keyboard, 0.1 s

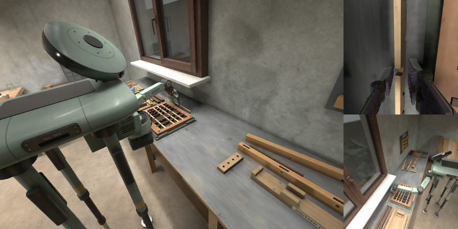R -22 656 1244, 31 93 20, -78 37 -51, 23. Base. Camera 672, -6 52 85, 99 12 0

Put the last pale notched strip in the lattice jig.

> r1 x23
